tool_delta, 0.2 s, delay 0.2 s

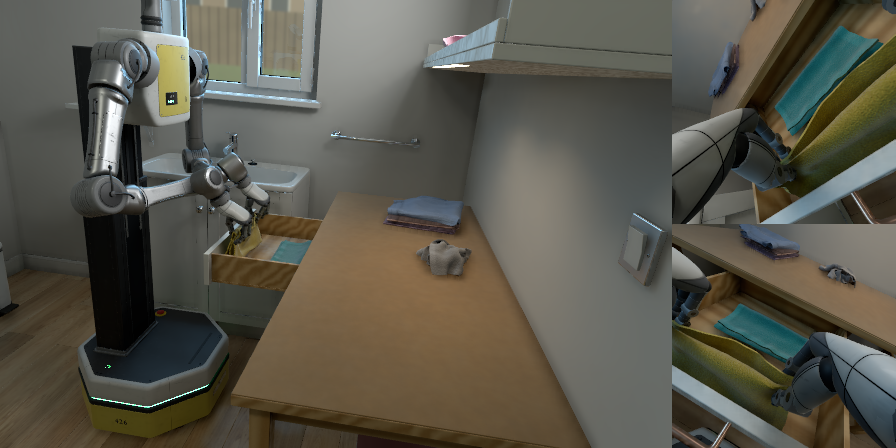R -289 581 1450, -11 96 25, 99 13 -7, 2, tips 16 34 135, 25 52 135, 9 53 136, -12 51 132. L -261 581 1654, -11 93 34, -99 -13 5, 1, tips 16 -36 135, 26 -53 135, 2 -53 136, -12 -50 131. Base. Camera 1363, 3 33 94, 100 -8 0

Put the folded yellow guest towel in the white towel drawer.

R496518512516501504498t505539483i495482491m496487494r500500500 L506482512485498506499t505462483i494518492m504513493r500498500 B500500500
